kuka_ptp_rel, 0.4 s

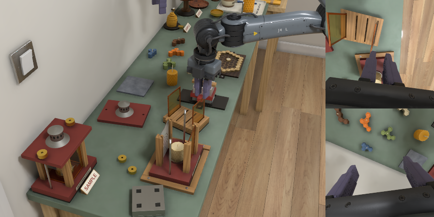R joints -35 -1 9 136 24 -102 -31, 218 -325 265, 0 0 -100, 0 100 0, 94. L joints -32 11 -17 121 8 -87 51, 225 188 173, 0 0 -100, -62 78 0, 18. Torso joints 788. Base. Camera 639 1112 869, -23 -76 -60, -96 29 0

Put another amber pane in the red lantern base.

R: PTP_REL {A1 -0.07, A2 -0.02, A3 -0.09, A4 0.00, A5 -0.01, A6 0.07, A7 0.07}
L: PTP_REL {A1 2.69, A2 2.47, A3 -5.97, A4 -5.62, A5 0.96, A6 3.80, A7 3.96}
